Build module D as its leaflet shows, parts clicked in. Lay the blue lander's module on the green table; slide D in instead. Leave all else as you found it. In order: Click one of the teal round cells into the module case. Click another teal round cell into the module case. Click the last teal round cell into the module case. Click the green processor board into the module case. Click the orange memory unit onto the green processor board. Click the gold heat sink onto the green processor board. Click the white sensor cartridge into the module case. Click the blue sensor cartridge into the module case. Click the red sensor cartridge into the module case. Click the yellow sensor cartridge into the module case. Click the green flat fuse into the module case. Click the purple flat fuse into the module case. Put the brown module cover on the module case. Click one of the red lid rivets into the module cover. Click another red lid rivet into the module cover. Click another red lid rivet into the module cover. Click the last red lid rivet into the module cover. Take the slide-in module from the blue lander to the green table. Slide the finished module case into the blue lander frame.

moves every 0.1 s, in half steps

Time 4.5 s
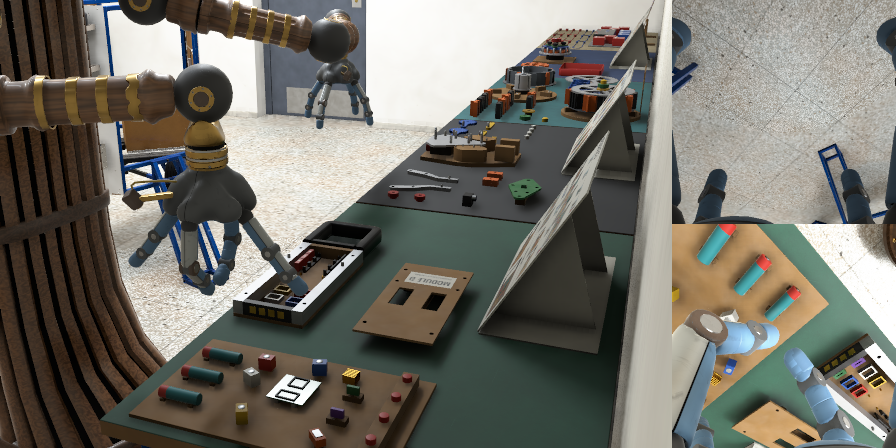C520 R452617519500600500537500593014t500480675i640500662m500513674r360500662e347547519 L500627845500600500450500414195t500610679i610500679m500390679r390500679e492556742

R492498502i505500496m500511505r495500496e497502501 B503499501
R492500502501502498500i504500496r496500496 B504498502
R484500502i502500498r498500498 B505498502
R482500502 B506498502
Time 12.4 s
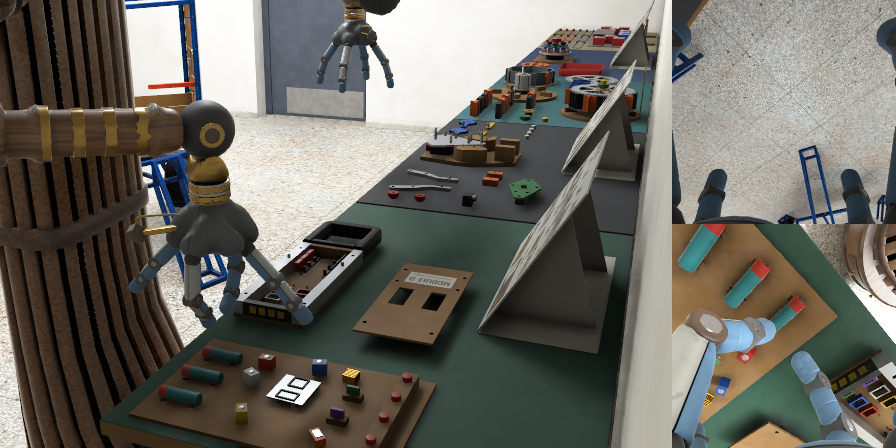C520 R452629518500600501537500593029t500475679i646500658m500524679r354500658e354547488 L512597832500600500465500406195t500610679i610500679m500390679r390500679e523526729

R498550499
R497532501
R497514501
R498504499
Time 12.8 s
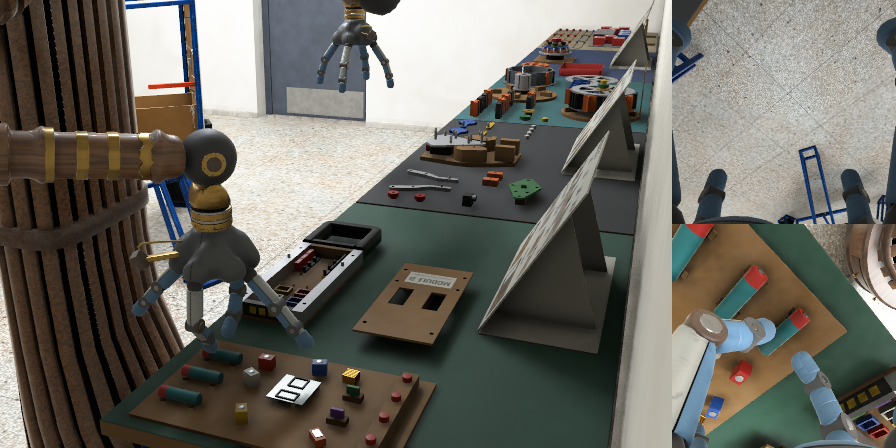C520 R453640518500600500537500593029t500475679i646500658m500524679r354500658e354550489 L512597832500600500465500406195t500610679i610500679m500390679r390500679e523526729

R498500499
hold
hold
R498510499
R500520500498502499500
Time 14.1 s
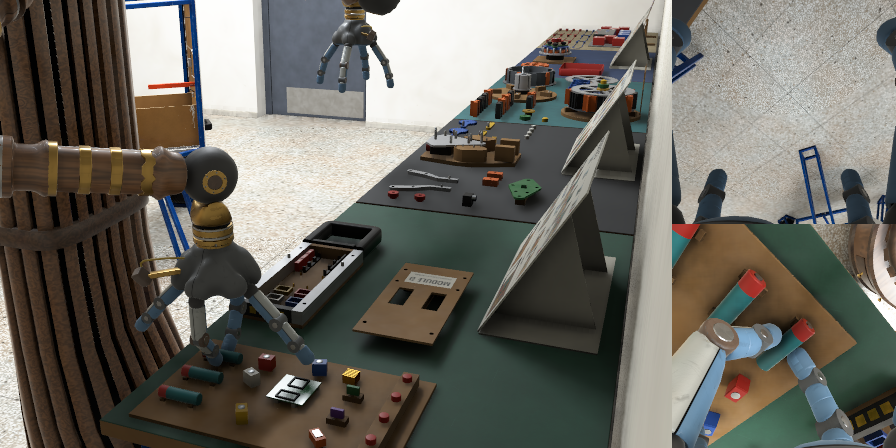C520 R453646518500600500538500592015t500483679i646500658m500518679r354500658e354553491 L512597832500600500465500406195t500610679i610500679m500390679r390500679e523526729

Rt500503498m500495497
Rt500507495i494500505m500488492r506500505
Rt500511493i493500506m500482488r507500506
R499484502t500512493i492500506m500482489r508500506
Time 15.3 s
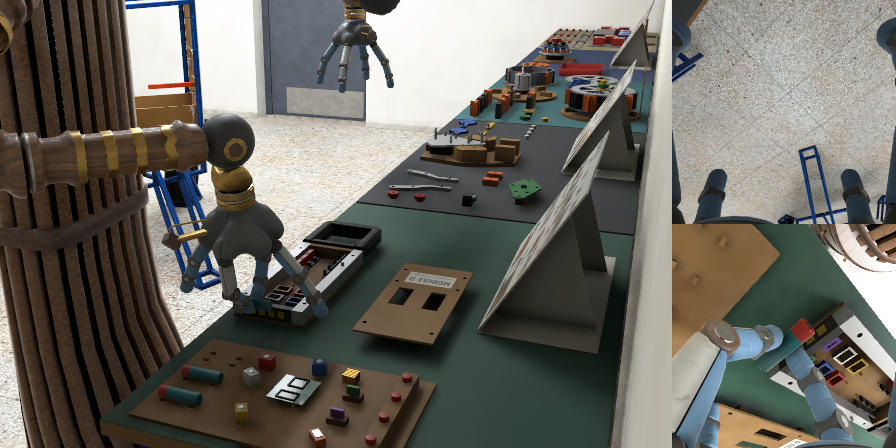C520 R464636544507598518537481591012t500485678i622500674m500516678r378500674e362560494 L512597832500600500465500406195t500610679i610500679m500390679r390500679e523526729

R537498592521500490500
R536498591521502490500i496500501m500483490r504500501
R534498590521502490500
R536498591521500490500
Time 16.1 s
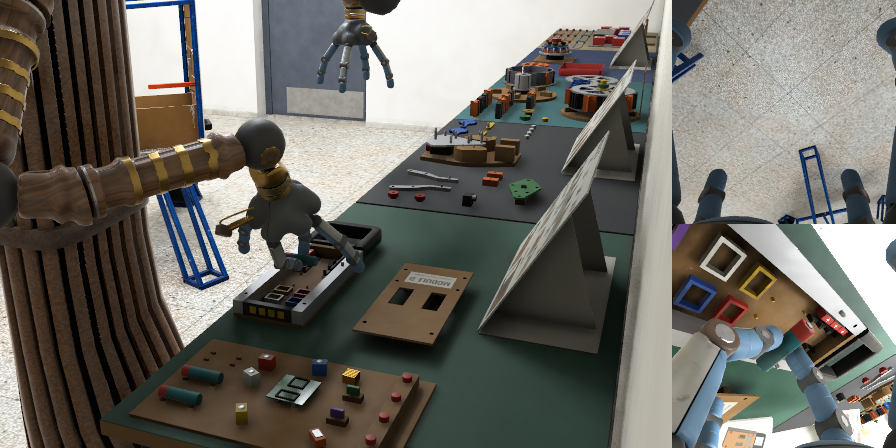C520 R482635587519586547533449580012t500485678i616500676m500516678r384500676e374580509 L512597832500600500465500406195t500610679i610500679m500390679r390500679e523526729

R536502591522502488500
R534506585517502492500
R532508579512500493500
R522510558508500496500
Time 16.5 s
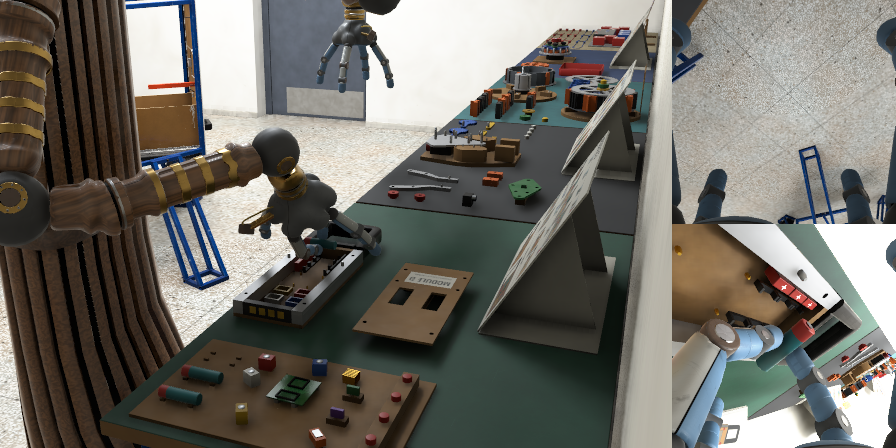C520 R489635605523579557530439573012t500485678i616500676m500516678r384500676e381588519 L512597832500600500465500406195t500610679i610500679m500390679r390500679e523526729

R512508537
R506504516502502497500e505514518
R502500504e499508512
Re501502506
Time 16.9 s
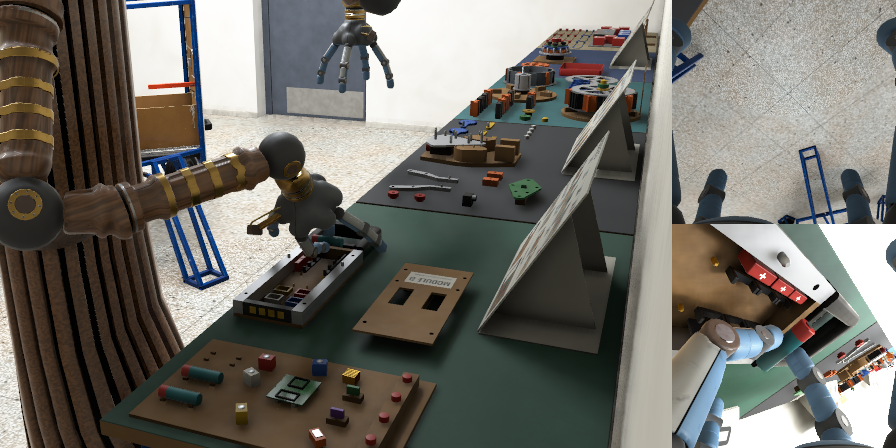C520 R493637612525577559530436571012t500485678i616500676m500516678r384500676e382591523 L512597832500600500465500406195t500610679i610500679m500390679r390500679e523526729

R496500499
hold
hold
R498508499
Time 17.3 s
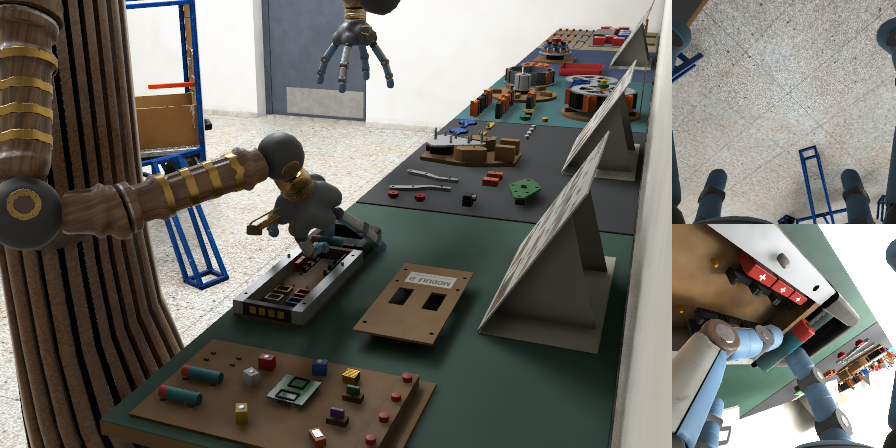C520 R492637612525577559529436571012t500485678i616500676m500516678r384500676e382591523 L512597832500600500465500406195t500610679i610500679m500390679r390500679e523526729

R498520496
R497524498
R497522498
R498516499
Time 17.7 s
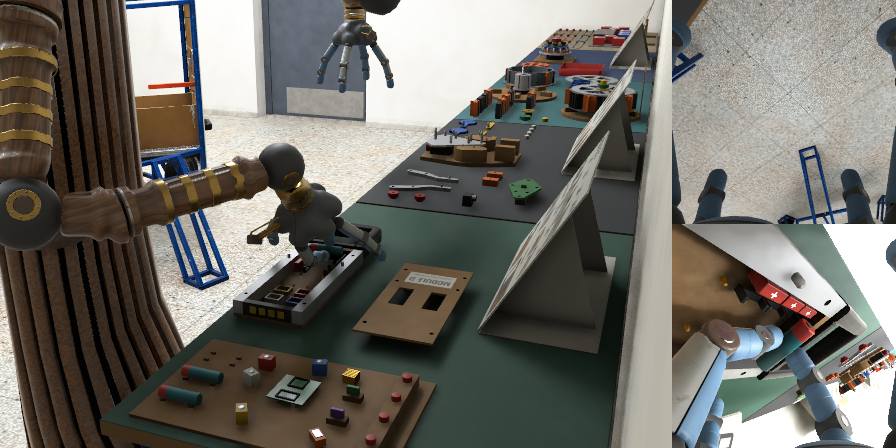C520 R492642612525577559529436571012t500485678i616500676m500516678r384500676e381592524 L512597832500600500465500406195t500610679i610500679m500390679r390500679e523526729

R498512499
R497510501
R497510501
hold
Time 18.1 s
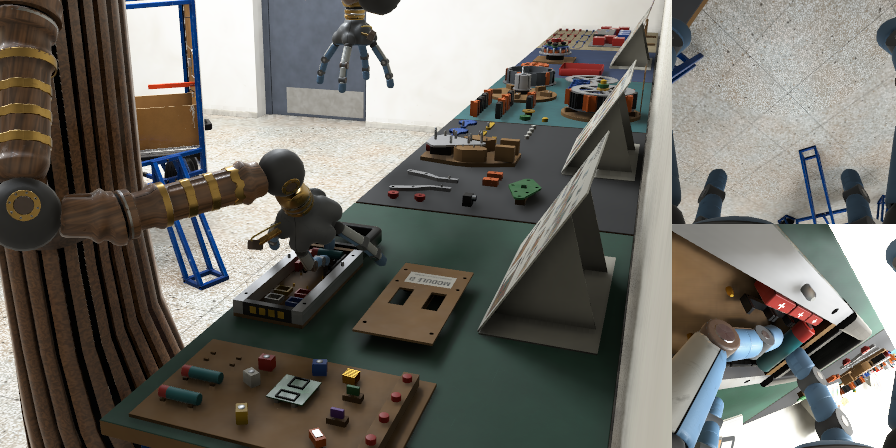C520 R492644612526576559529435571011t500485678i616500676m500516678r384500676e381592524 L512597832500600500465500406195t500610679i610500679m500390679r390500679e523526729

hold
hold
R498498499500500500500
hold
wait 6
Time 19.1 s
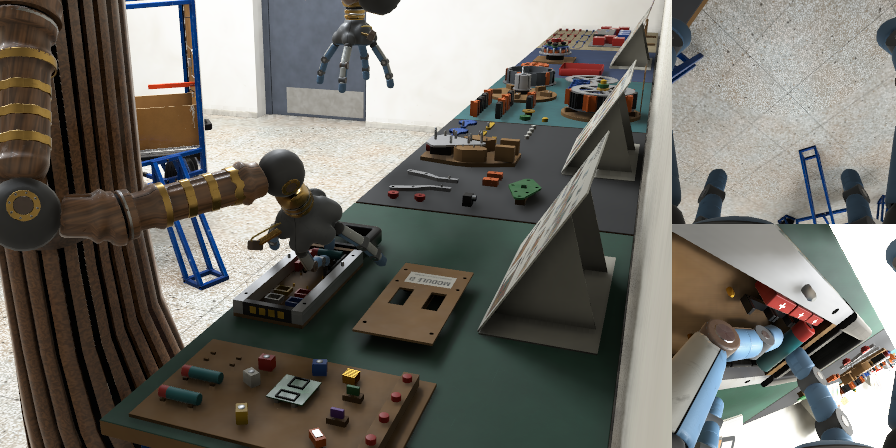C520 R492644612525576559529435570011t500485678i616500676m500516678r384500676e381592524 L512597832500600500465500406195t500610679i610500679m500390679r390500679e523526729

R498502499502500501500t500508496m500488494
R497504501501500503500t500502499m500496499
R497500498496500502500t500499500m500501500
R497498498489498502500t500498500m500501500
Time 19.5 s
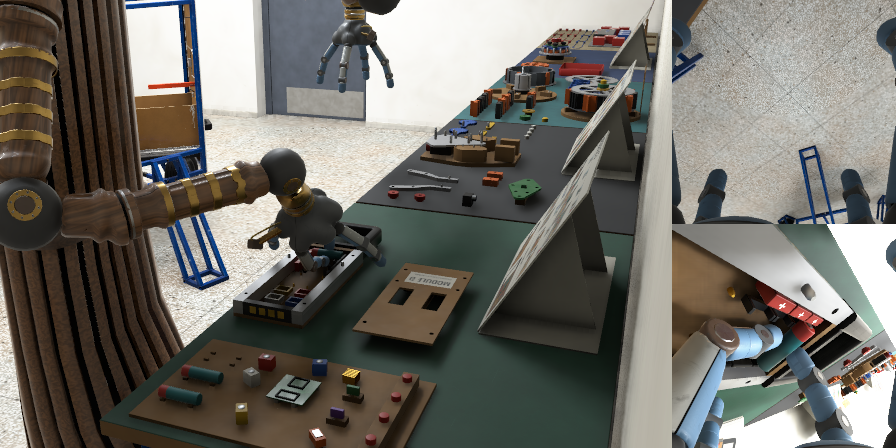C520 R492644612524577559530436571013t500484679i616500676m500517679r384500676e381592524 L512597832500600500465500406195t500610679i610500679m500390679r390500679e523526729

R497492498482498505500m500501499
R497486498477500509500t500503500i530500481r470500481
R497484501473500511500t500504500m500499500
R499484502473500511500t500504500m500501500
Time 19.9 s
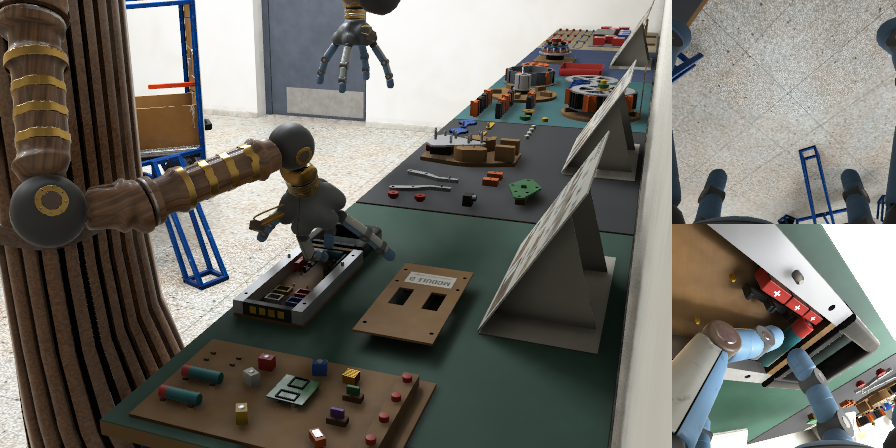C520 R492642612518588544534453582012t500486679i641500661m500518679r359500661e391590523 L512597832500600500465500406195t500610679i610500679m500390679r390500679e523526729

R499488502477500509500t500504500
R499492502485500504500t500504500m500501500
R499498502492500502500t500504500
R498502499t500505500
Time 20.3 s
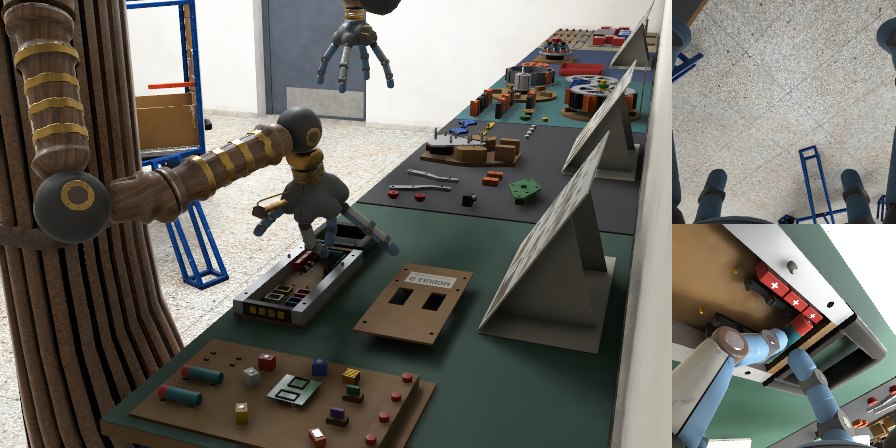C520 R492641612515593535535463586008t500491679i645500658m500519678r355500658e399589524 L512597832500600500465500406195t500610679i610500679m500390679r390500679e523526729

R497508498t500501499m500498499
R497512501t500503498i497500503m500493497r503500503
R499512502t500502498i494500505r506500505
R499512502i492500506r508500506
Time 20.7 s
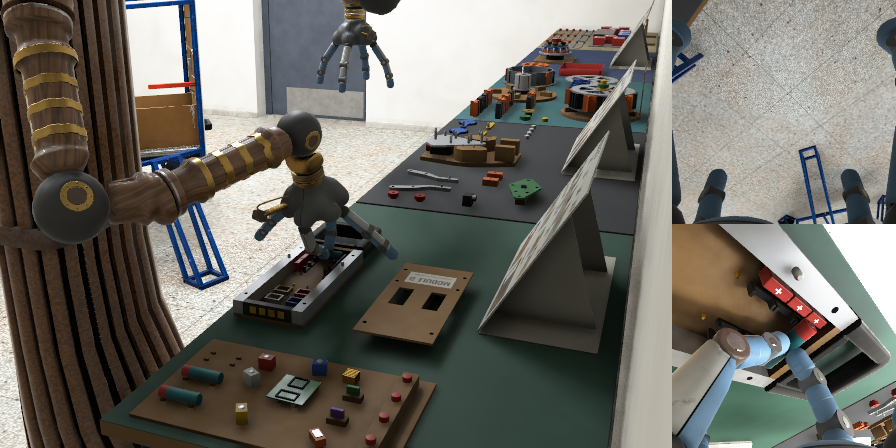C520 R492643611515593534535463586003t500494677i642500661m500517677r358500661e399589524 L512597832500600500465500406195t500610679i610500679m500390679r390500679e523526729

R499514502i492500506r508500506
R499516502i492500506r508500506
R499514502
R497512501t500501499i494500504r506500504
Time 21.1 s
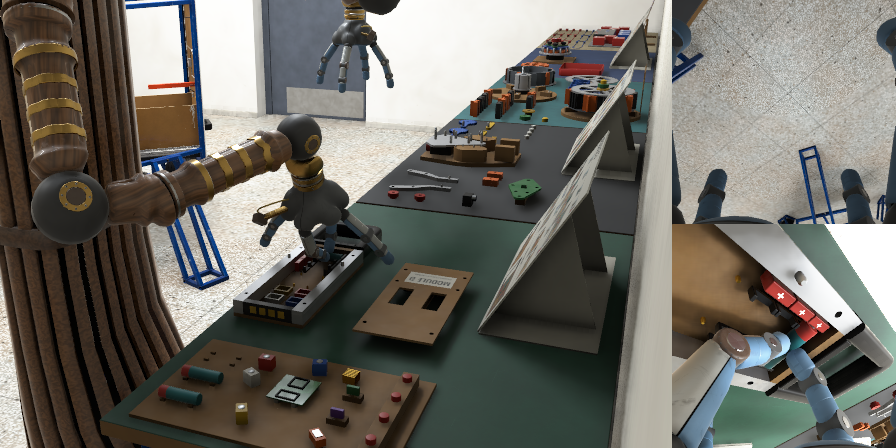C520 R492644611515593535535462586003t500494677i633500668m500517677r367500668e399589524 L512597832500600500465500406195t500610679i610500679m500390679r390500679e523526729

hold
hold
hold
R497492501
R497474498i499500501m500496499r501500501
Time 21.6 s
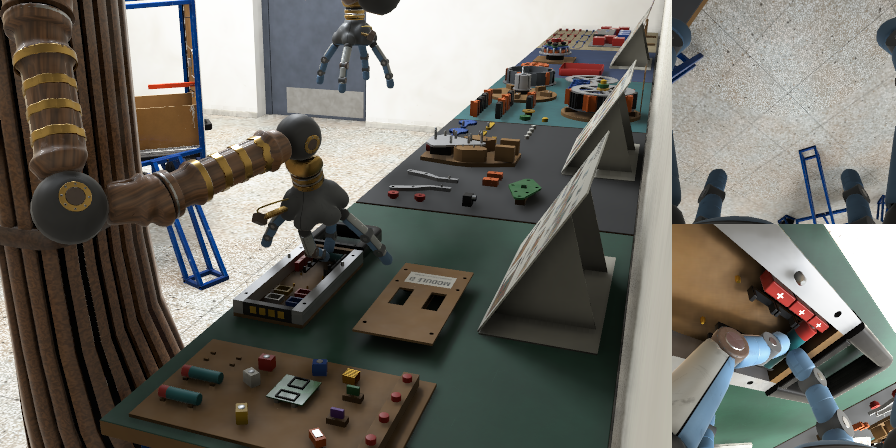C520 R492644611515593535535462586003t500493677i630500669m500516677r370500669e399589524 L512597832500600500465500406195t500610679i610500679m500390679r390500679e523526729

R491456482t500501500i499500500m500500499r501500500
R482448459497500501500t500491501i506500496m500507502r494500496
R468466433492500502500t500485502i511500492m500512502r489500492
R459486413489500502500t500486502i513500491r487500491e458474458
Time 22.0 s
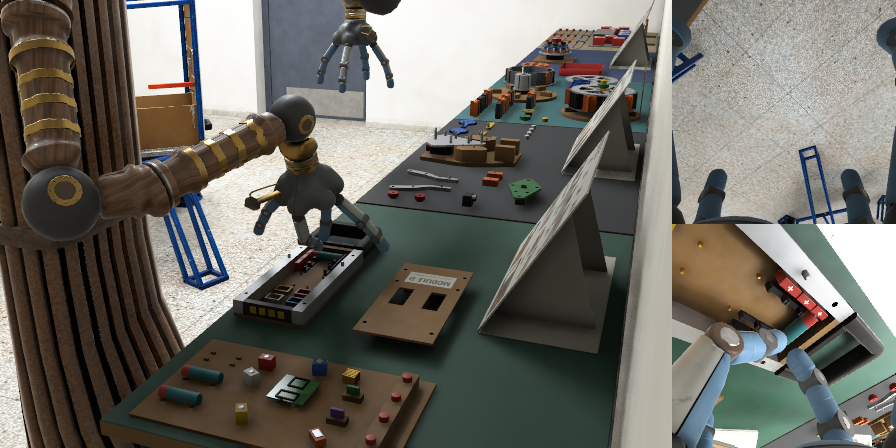C520 R488635603515594532535465587013t500487677i635500666m500519678r365500666e396585518 L512597832500600500465500406195t500610679i610500679m500390679r390500679e523526729

R457496402489500502500t500491501i510500493m500505501r490500493e448472456
R456502401489500502500t500496501i506500495m500500501r494500495
R456502401489500502500r497500497
R457502402489500502500i502500498
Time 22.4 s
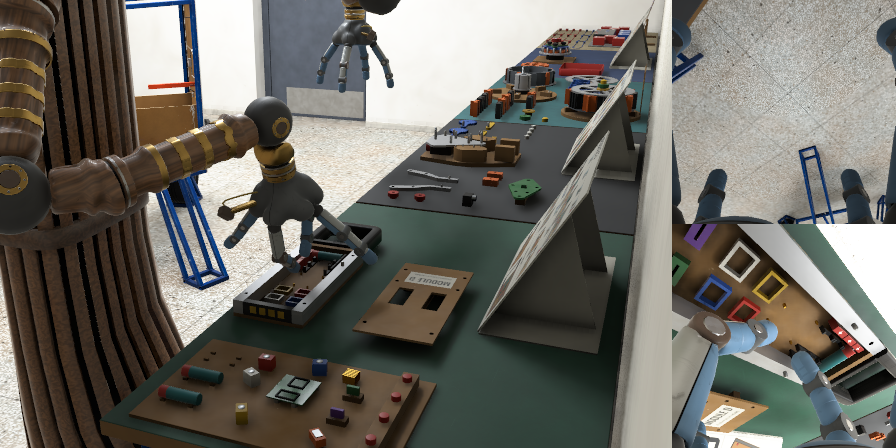C520 R479635581514596524536473589027t500478679i642500661m500524679r356500659e382578508 L512597832500600500465500406195t500610679i610500679m500390679r390500679e523526729

R457502402489500505500
R457502402489500505500
R456502401489500502500
R456502401489500502500e443462474
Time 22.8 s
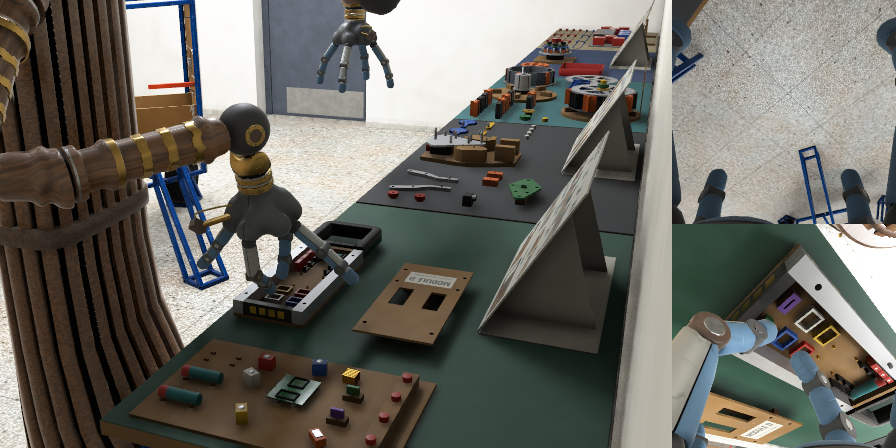C520 R470635559513598516536481591026t500477679i644500660m500523679r355500658e368568499 L512597832500600500465500406195t500610679i610500679m500390679r390500679e523526729

R457500402489500502500
R457502402489500502500i503500497
R457502402489500502500
R457502402489502502500
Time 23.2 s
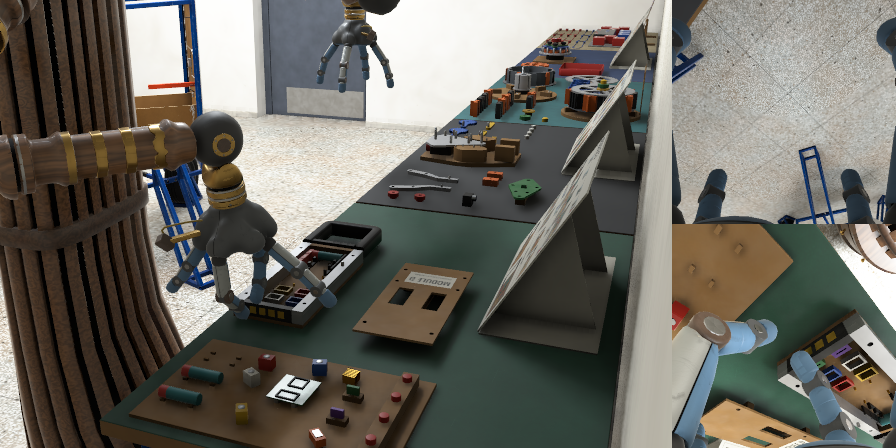C520 R461636537511599508537489592026t500477679i644500660m500523679r355500658e355559494 L512597832500600500465500406195t500610679i610500679m500390679r390500679e523526729

R457502402486502503500
R458504405487500501500
R458508407490500501500
R461514414492500502500e463478502
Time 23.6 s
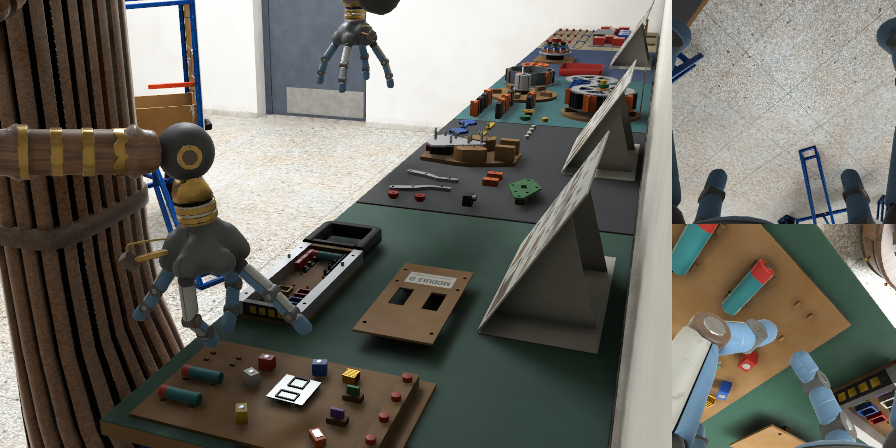C520 R451637515510599499537497593026t500477679i643500660m500523679r355500658e344550492 L512597832500600500465500406195t500610679i610500679m500390679r390500679e523526729

R471514435
R480512458497502501500
R487506479
R494502494
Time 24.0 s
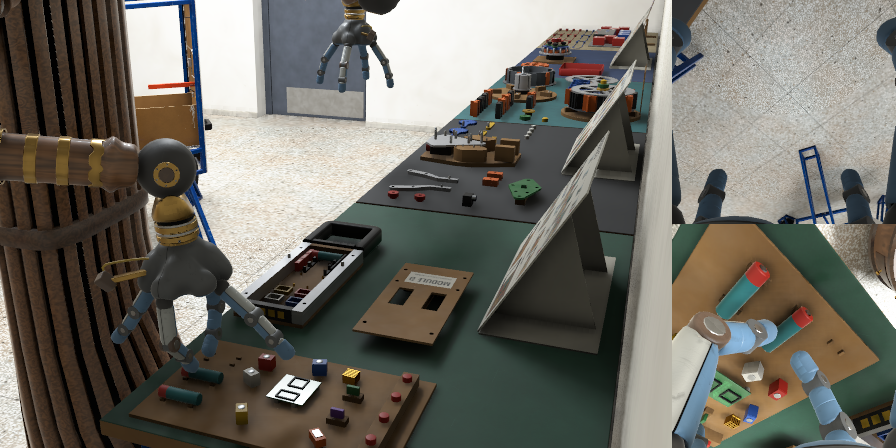C520 R447640504510599497538499593026t500477679i643500660m500523679r355500658e339548493 L512597832500600500465500406195t500610679i610500679m500390679r390500679e523526729

hold
hold
hold
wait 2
R500500500
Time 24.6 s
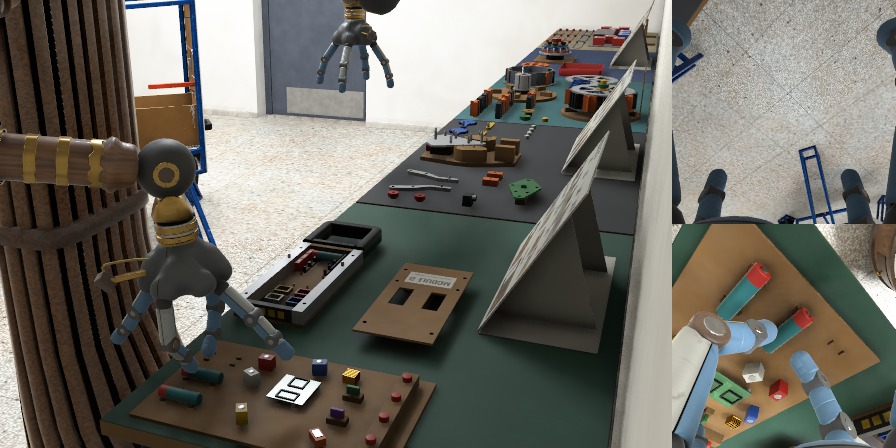C520 R447640504510599496538500593026t500477679i643500660m500523679r355500658e339548493 L512597832500600500465500406195t500610679i610500679m500390679r390500679e523526729

hold
hold
hold
R497510501t500498500m500502500
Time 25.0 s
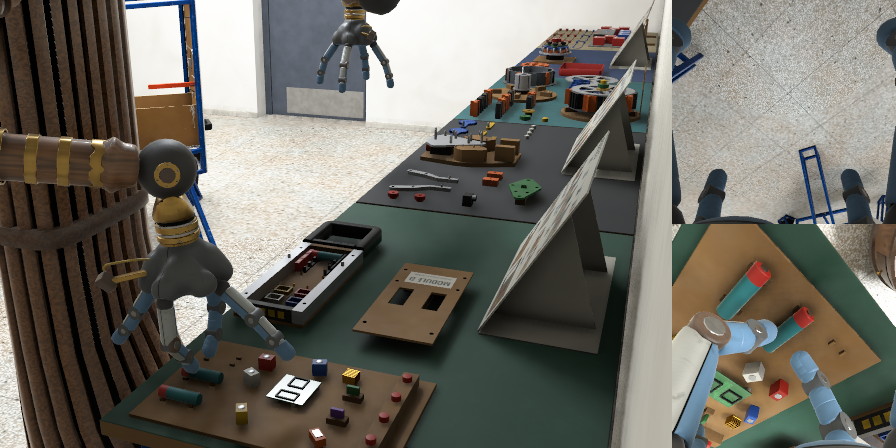C520 R447640504510599496538500593026t500477679i643500660m500523679r355500658e339548493 L512597832500600500465500406195t500610679i610500679m500390679r390500679e523526729

R497520501
R497522501
R498518499t500504500i503500497m500497500
R498516499t500505500m500495500
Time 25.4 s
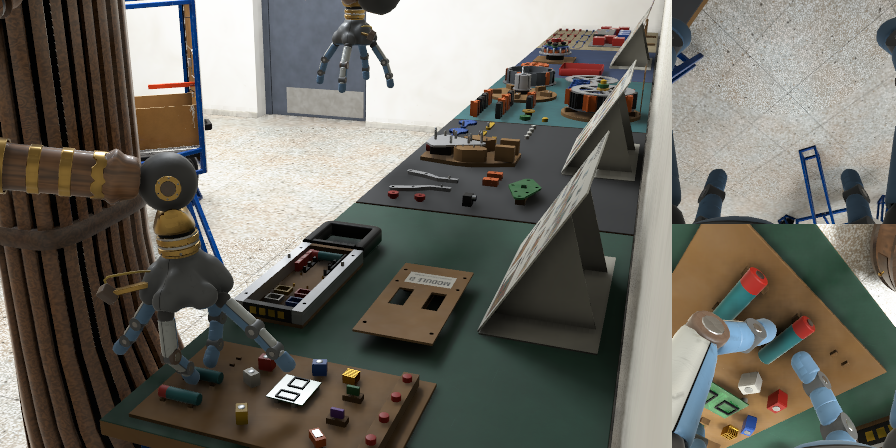C520 R447645504510599496538500593026t500478679i643500660m500523679r355500658e340550494 L512597832500600500465500406195t500610679i610500679m500390679r390500679e523526729

R497514501t500506500m500495500
Rt500506500i503500497m500495500
Rt500505500m500495500
Rt500505500m500495500
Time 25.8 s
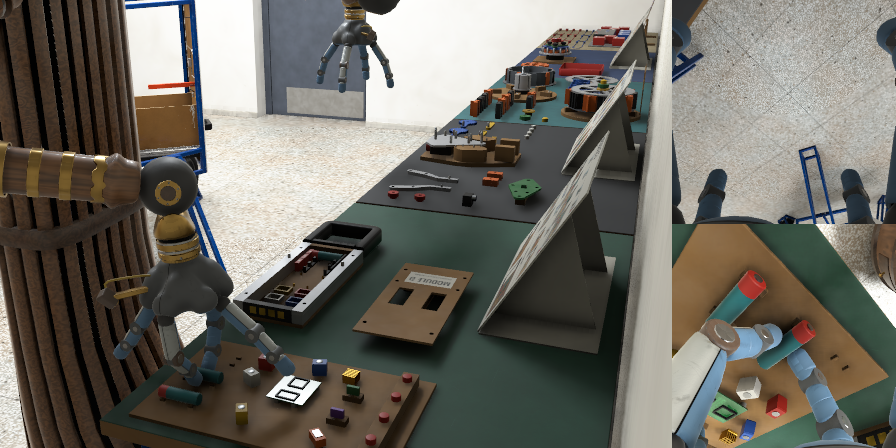C520 R447646504510599496538500593015t500484679i642500661m500518680r355500658e340551494 L512597832500600500465500406195t500610679i610500679m500390679r390500679e523526729

Rt500502499m500498499
Rt500506496i502500498m500492495r502500502
Rt500510494i498500501m500485491r506500505
Rt500512493i494500504m500482489r508500506
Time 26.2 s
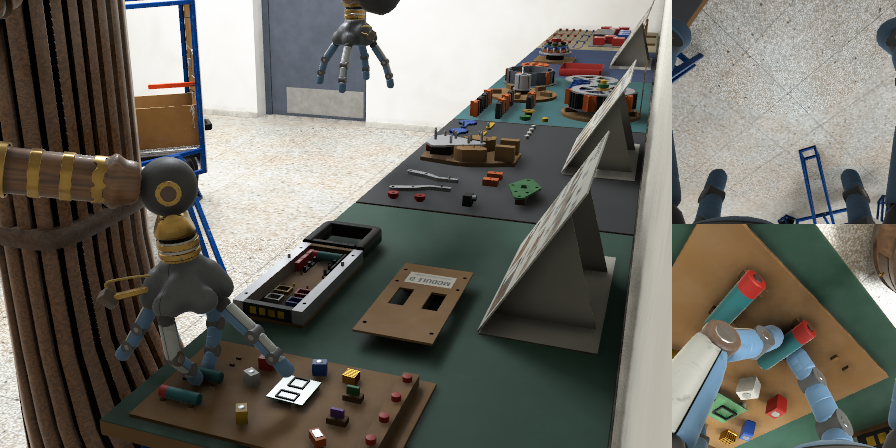C520 R447646504510599496538500593012t500485679i640500663m500517679r356500659e340551494 L512597832500600500465500406195t500610679i610500679m500390679r390500679e523526729

Ri493500505r508500506
R499492502498498499500i496500503m500482490r508500506
R499474502i499500501r508500505
R503456509500500500500i501500500r508500505
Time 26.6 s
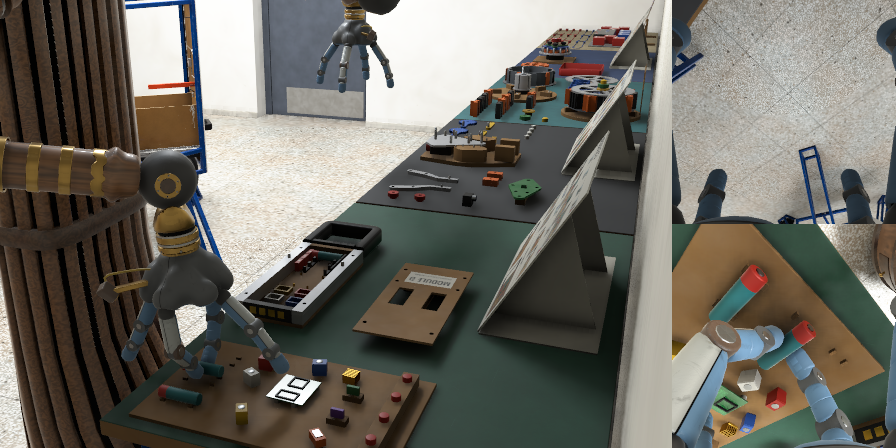C520 R447643505510599496537500593012t500486678i629500671m500517678r368500668e339550494 L512597832500600500465500406195t500610679i610500679m500390679r390500679e523526729

R508446524503500499500r508500505
R518452545507500497500r507500504
R527470568511500495500i497500501r507500504
R534486585513500494500i496500502r507500504
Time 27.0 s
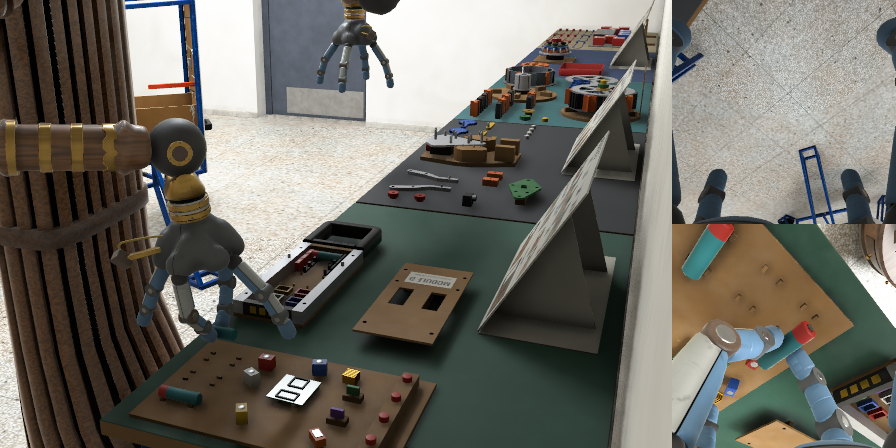C520 R451634515512599500537495593011t500486678i629500671m500517679r376500672e342549493 L512597832500600500465500406195t500610679i610500679m500390679r390500679e523526729

R536496591515500496500i495500503r506500503
R537500592516500494500i493500504r506500503
R537500592514500493500i494500503r505500503
R534500593514500493500e538550523
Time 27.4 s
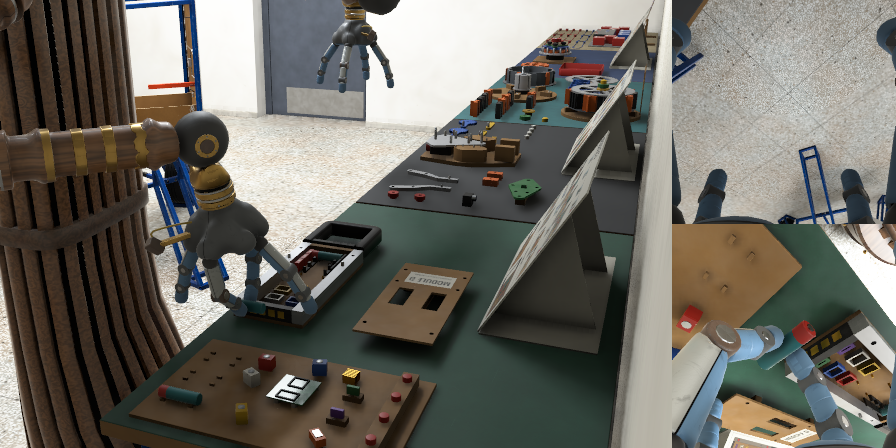C520 R460634536516598511537484591011t500486678i621500675m500517679r383500676e350558495 L512597832500600500465500406195t500610679i610500679m500390679r390500679e523526729

R536500594516500494500
R537500592516500494500i497500501
R537500592514500493500
R537500592514500493500
